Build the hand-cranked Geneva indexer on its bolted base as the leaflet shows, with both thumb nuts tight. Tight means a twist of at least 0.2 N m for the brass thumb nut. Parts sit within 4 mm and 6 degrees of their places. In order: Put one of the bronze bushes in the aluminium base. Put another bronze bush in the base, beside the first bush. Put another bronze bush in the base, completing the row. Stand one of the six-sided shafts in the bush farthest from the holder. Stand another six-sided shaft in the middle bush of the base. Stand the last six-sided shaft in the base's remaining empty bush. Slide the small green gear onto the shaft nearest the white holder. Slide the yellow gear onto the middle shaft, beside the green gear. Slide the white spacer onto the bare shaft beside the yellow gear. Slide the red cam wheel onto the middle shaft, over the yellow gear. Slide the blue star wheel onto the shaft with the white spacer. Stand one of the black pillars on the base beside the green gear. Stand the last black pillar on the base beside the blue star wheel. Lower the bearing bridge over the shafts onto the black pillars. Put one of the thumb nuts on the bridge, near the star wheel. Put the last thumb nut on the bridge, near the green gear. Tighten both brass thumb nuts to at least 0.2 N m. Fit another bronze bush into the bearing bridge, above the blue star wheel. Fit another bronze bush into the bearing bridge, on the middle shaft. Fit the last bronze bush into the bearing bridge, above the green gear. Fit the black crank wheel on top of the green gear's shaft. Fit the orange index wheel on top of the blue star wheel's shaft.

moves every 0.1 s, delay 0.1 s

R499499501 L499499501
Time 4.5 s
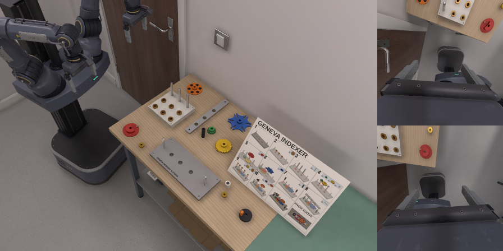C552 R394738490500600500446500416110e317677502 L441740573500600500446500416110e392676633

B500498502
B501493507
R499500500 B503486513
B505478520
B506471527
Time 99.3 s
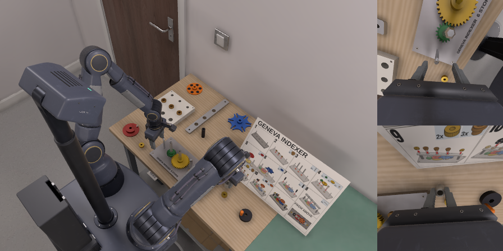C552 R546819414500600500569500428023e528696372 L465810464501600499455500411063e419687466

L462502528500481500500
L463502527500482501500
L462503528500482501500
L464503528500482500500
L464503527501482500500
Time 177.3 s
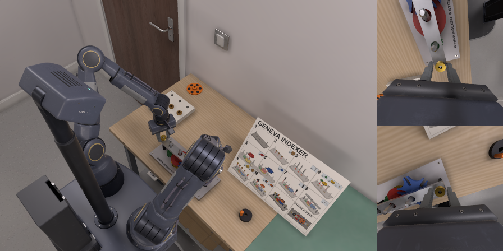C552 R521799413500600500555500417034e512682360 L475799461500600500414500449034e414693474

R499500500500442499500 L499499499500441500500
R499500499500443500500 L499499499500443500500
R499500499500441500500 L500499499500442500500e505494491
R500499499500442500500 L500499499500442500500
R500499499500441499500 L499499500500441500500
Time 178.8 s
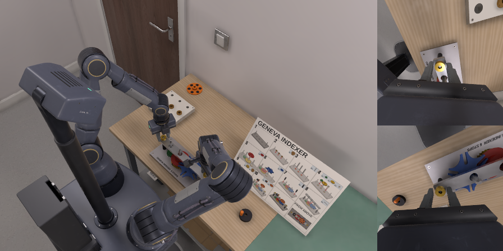C552 R522799413500600500446500584034e530693350 L475799461500600500587500550034e422682455

R500500500500447500466e514513495 L499500499500447500466
R500500500500465499500 L500499499500465500500
R499499500500486499500 L499499499500486500500
R498499500500496500500
R500499499
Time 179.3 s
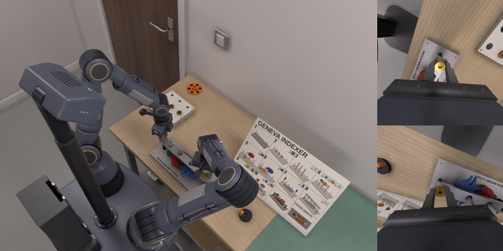C552 R521799413500600500407500536026e535697349 L475799461500600500541500591026e425680450

L499500500500500500500
R500499499500505500500 L499500500500503500500
R500499499500524500500 L499500500500523500500
R500499499500545500500 L499500500500545500500
R500499499500556500500 L499500500500556500500
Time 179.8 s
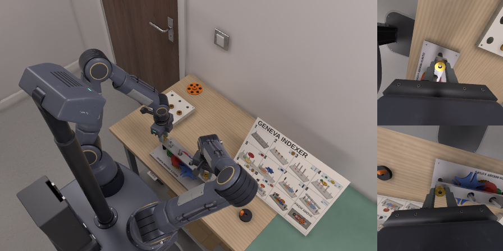C552 R521799413500600500416500554025e534696349 L475799461500600500559500581026e425681451

R500499499500559500500 L499500500500559500500
R500499499500559500500 L499500500500558500500e492506516
R500499499500560500500 L499500500500558500500
R500499499500559500500 L499500500500558500500
R500499499501560500500 L499500500501559500500
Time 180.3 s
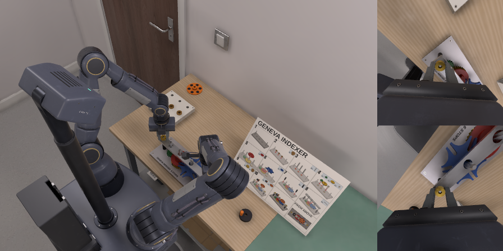C552 R521799413500600500505500600025e528691352 L475799461500600500600500490026e421683458

R500499499501558500500 L500500500501558500500
R500499499500558500500 L500500500500559500500
R500499499500559500500 L500500500500559500500
R500499499500559500500e491495505 L500500500500558500500
R500499500500559500500 L500500500500559500500
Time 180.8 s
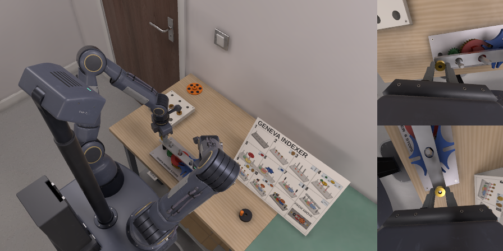C552 R521799413500600500588500547025e522687355 L474799461500600500542500409026e418686464

R500499500500559500500 L500500500500559500500e494510515
R500499500500559500500 L500500499500559500500
R500499500500558500500 L500500499500557500500
R500499500501558500500 L500500499500558500500
R500499500501557500500 L500500499500558500500
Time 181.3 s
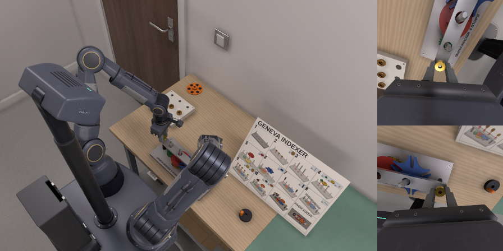C552 R521799413500600500584500446025e516684358 L474799461500600500442500418026e415690470

R500499500501558500500 L500500499500558500500
R500499499501559500500 L500500499500559500500e495512514
R500499499501559500500 L500500499500558500500
R500499499501559500500 L500500498500559500500
R500499499501558500500 L499500498500558500500
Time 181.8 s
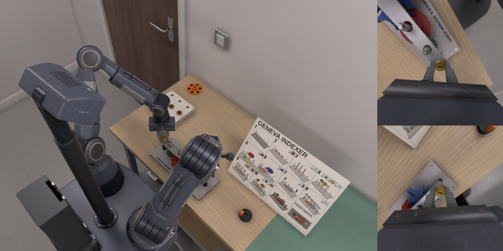C552 R521799413500600500496500400025e510681362 L475799462500600500400500509026e412695477

R500499499501558500500 L499500498500558500500
R500499499500558500500 L499500499500558500500e495515515
R500499499500555500500 L499500499500555500500
R500499499500535500500 L499500499500534500500
L499500499500514500500
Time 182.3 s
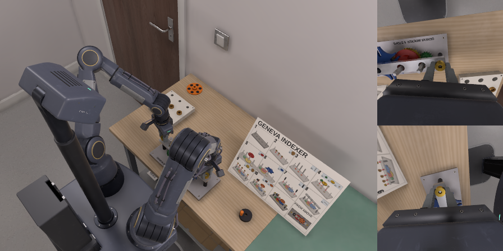C552 R521799413500600500414500449025e503679367 L475799461500600500453500588026e410702483

hold
hold
R500499499500522500500e497500502 L499500499500522500500
R500499499500540500510 L499500499500540500510
R500499499500533500509 L499500499500534500509
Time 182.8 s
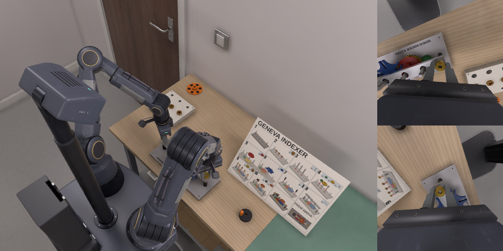C552 R521799413500600500404500472025e502679368 L475799461500600500476500597026e410703484

R500499499500516500500 L499500499500516500500
L499500499500504500500
hold
L500499499
hold
hold
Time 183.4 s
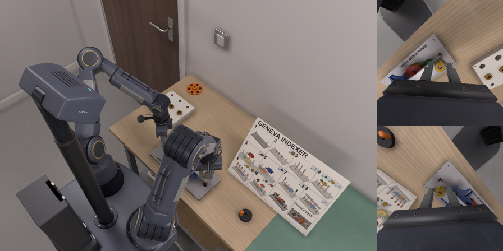C552 R522799413500600500400500494034e499679369 L475799461500600500498500600035e409706486

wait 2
R499500499500477500500 L499499499500477500500
R499500499500454500500 L499499499500453500500
R500500498500442500500 L500499499500442500500e504487490
R500499499501441500500 L500500499500441500500
R500499499500442500500 L500500500500442500500
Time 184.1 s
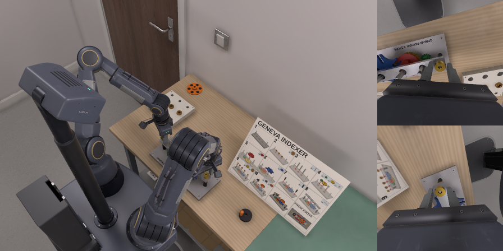C552 R521799413500600500417500444034e503679367 L475799461500600500448500585035e410702483

R500499499500441499500 L499499499501441500500
R500500499500441499500 L499499499501441500500
R499500499500441500500 L499499499500441500500e504490489
R499500499500442500500 L500499499500442500500
R500499500500442500500 L500499500500442500500
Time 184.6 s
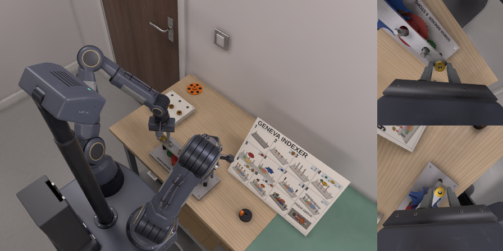C552 R522799413500600500507500400034e510681362 L474799461500600500400500498035e413695477

R500499499500442500500 L500499499500442500500
R499499499500443500500 L499500499500442499500
R499500499500443500500 L499499499500442500500
R499500499500442499500 L499499499500442500500e505493491
R500500500500441499500 L500499500500441500500
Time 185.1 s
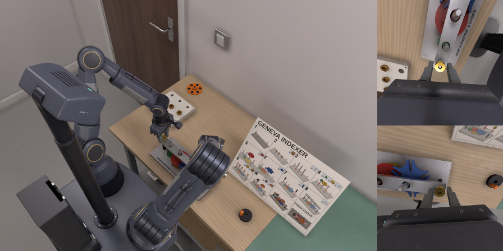C552 R521799413500600501589500454034e516684358 L474799461500600500451500413035e415690470

R499499500500441499500e515508493 L499500499500441500500
R499499499499441500500 L499500499500441500500
R500499499499442500500 L500499499500442500500
R500500499500441500500 L499499500500441500500
R499500499500442500500 L499499500500442499500
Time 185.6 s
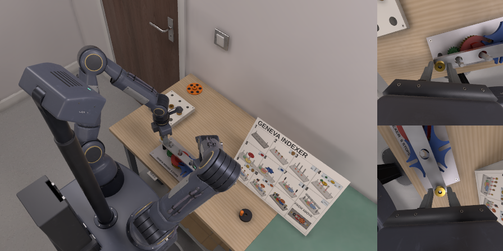C552 R522799413500600500583500555034e523687355 L475799461500600500552500414035e418686464

R499500499500442499500 L499499499500442500500
R499499500500442499500 L499499499500442500500
R499499500500441500500 L500500499500441500500e506497490
R499499499500441500500 L499500499500441500500
R500500499500442500500 L499500500500442500500
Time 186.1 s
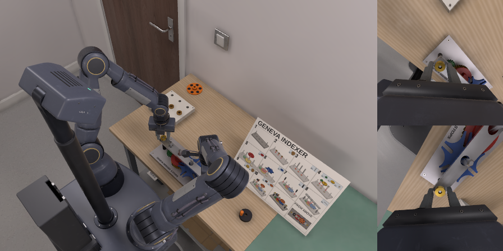C552 R522799413500600500495500600034e529691352 L475799461500600500600500501035e421683458

R499500499500443500500 L500499500500443499500
R499500500500443500500 L500499499500444499500
R499499500500446500466 L499499499500447500466
R500499500500466500500 L499500499500466500500
R500499499500486500500 L499500500500485500500
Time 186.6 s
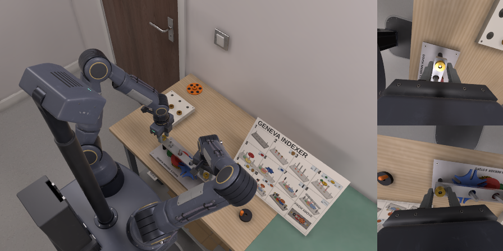C552 R521799413500600500412500548034e534697349 L475799461500600500552500586035e425681451

hold
R500500499500500499500
hold
R500500499500504500500 L499500500500504500500
R500500499500524500500 L499500500500523500500
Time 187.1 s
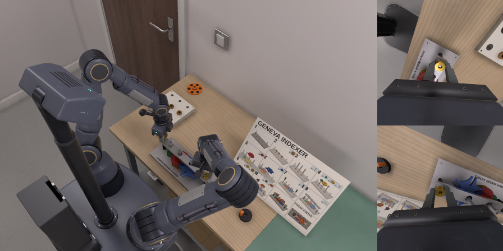C552 R521799413500600500407500536025e535697349 L475799461500600500540500592026e425681450

R500500499500545500500e493493504 L499500500500544500500
R500500499500557500500 L499500500501557500500
R500500499500558500500 L499500500501558500500e492505516
R500500499500559500500 L499500500500559500500
R500500499500559500500 L499500500500558500500
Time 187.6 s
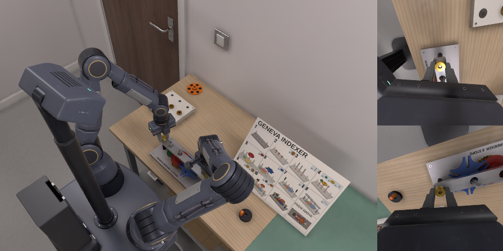C552 R521799413500600500454500589025e531694351 L475799461500600500591500542026e423682455

R500500499500560500500 L499500500501559500500
R500500499500559500500 L499500500501558500500
R500500499500559500500 L500500500500559500500
R500500499500559500500 L500500500500559500500
R500500499500558500500 L500500500501558500500
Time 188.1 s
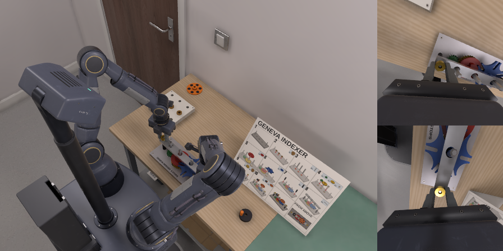C552 R521799413500600500554500584025e525689354 L474799461500600500582500442026e419685462

R500500499500558500500 L500500500501558500500
R500500499500559500500 L500500500501559500500e494509515
R500500500501559500500e491495505 L500500500500558500500
R500500500501559500500 L500500499500559500500
R500500500500558500500 L500500499501558500500
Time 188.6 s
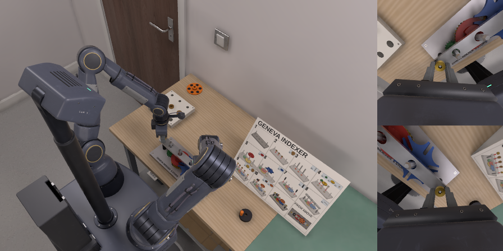C552 R521799413500600500600500495025e519685357 L474799461500600500491500400026e416689469

R500500499500559500500 L500500499500558500500
R500500499501557500500 L500500499500557500500
R500500499501558500500 L500500499500559500500
R500500499500559500500 L500500499500559500500
R500500499500559500500 L500500499500559500500
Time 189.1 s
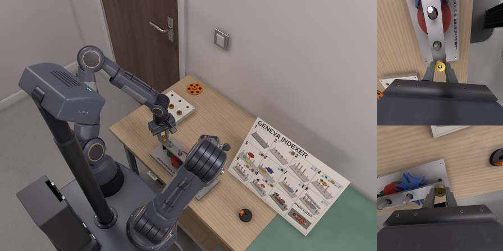C552 R521799413500600500547500412025e513682360 L475799461500600500410500457026e414693474

R500500499501558500500 L500500499500558500500e495513514
R500500499501558500500 L499500499500558500500
R500500499500558500500 L499500499500558500500
R500500499500558500500 L499500499500558500500
R500500499500554500500e490498507 L499500499500553500500e496515513
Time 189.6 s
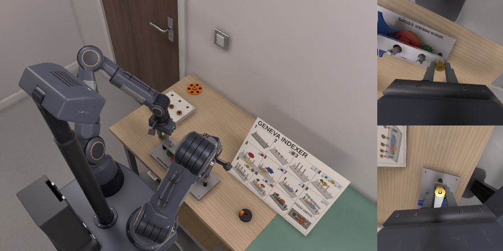C552 R521799413500600500446500416025e506680365 L475799461500600500418500558026e411699481

R500500499500534500500 L499500499500534500500
R500500499500513500500 L499500499500514500500
hold
hold
R500500499500522500500 L499500499500521500500
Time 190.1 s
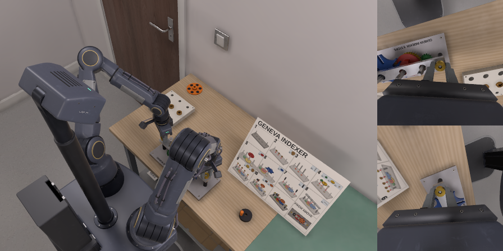C552 R521799413500600500411500454025e503679367 L475799461500600500458500591026e410703484

R500500499500540500510 L499500499500540500510
R500500499500533500509 L499500499500533500509
R500500499500515500500 L499500499500515500500
hold
hold
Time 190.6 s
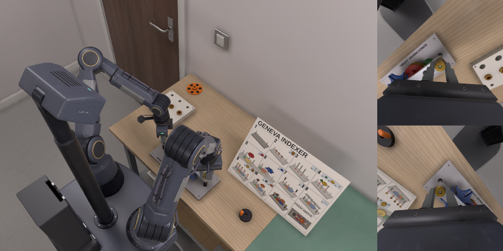C552 R522799413500600500400500494035e500679369 L475800461500600500498500600032e409706486

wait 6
L500499499
hold
hold
R500499499500477500500 L500500499500477500500
R499499499500454499500 L500500499500454500500e504490492
R500499499501443499500 L500499499501443500500
